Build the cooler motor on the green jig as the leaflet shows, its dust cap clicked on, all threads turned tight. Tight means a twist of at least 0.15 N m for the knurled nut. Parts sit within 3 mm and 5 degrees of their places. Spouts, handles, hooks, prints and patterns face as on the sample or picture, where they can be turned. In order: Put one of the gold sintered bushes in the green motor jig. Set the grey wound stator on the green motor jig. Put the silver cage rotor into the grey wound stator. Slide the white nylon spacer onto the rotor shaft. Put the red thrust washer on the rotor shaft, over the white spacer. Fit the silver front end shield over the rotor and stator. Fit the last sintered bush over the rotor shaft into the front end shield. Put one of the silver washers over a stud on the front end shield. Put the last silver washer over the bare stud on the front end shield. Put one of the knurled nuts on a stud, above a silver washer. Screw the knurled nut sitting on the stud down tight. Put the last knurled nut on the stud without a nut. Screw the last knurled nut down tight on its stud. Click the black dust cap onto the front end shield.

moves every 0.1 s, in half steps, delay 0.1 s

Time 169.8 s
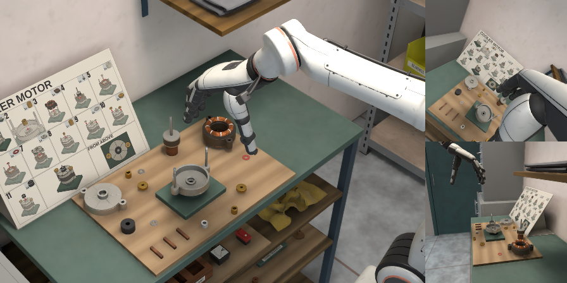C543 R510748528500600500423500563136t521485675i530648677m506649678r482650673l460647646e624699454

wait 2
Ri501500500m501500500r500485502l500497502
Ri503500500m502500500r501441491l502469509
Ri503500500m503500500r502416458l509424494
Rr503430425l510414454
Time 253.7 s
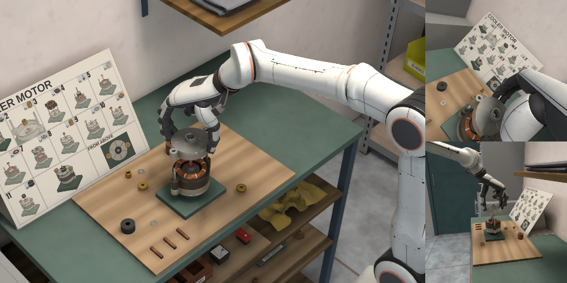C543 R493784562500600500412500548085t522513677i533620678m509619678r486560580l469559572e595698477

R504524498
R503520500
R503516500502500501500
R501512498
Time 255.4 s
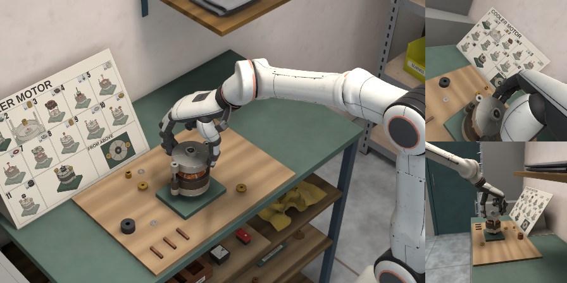C543 R494794561497600500412498547085t521513677i533620678m509619678r485560579l469559572e594698478

R501528498
R501524498
R501518498
R503510500
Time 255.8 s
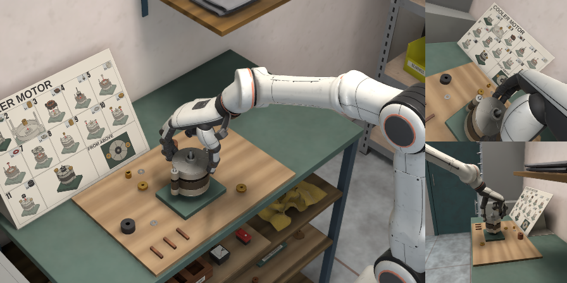C543 R494800561497600500412498547085t521513677i533620678m509619678r485560579l469559572e593698480

R503506500
R501504498t501516500r500501500
hold
hold
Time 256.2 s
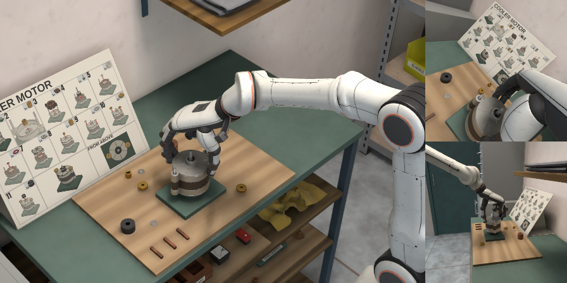C543 R494802561497600500412498547085t521513677i533620678m509619678r485561579l469559572e593699480

hold
Rt501512499i500494499m500494499
Rt500504500i500498500m500498500
Rt500499500i500501500m500501500
Rt500499500i500501500m500501500
Rt500498500i500502500m500502500
Rt500498500i500502500m500502500
Rt500494500i500506500m500507500r500499502l500499502
Ri500506500m500507500r500500505
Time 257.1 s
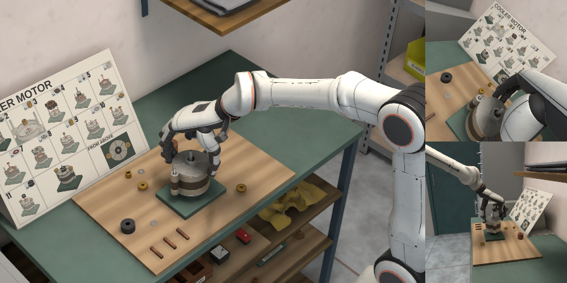C543 R494802561497600500412498547091t521510677i533622678m509622678r486561579l469559572e592699480

Rr500498505l501497507
Rr500497509l501499505
Rl502497505
R503490500r500501505l501498504
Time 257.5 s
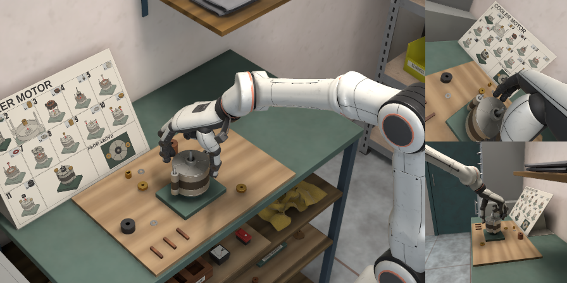C543 R494802561497600500412498547102t521505677i534628678m509628678r486559585l469557577e592699480

R503478500r500500503l501498504
R502462501r500500503
R500452500l500501502
R500446500
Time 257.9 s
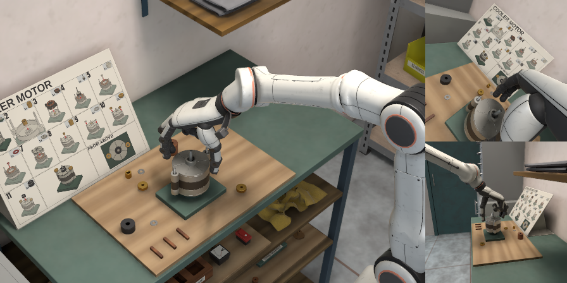C543 R494798561497600500412498547102t521505677i534628678m509628678r486558592l470554583e594698479

R501448498l500501501
R503456500
R503468500
R502480501
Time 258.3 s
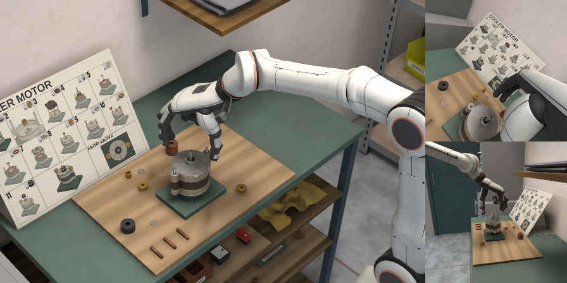C543 R494788561497600500412497547102t521505677i534628678m509628678r486558593l469555584e596698477

R500488500
hold
R501496498
hold
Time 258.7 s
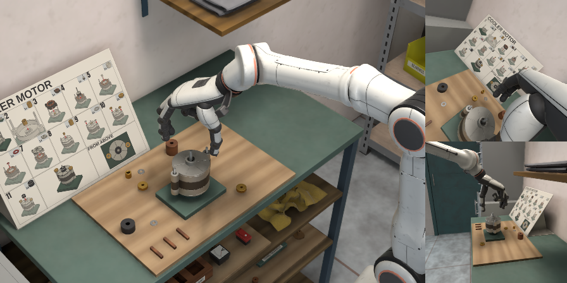C543 R494784561497600500412498547102t521505677i534628678m509628678r486558593l469555584e596698477

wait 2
Rt501498500i499504500m500492498
Rt501492501i495510501m498468487
Rt500485499i491512500m499440457
Rt500483498i491515498m500446437
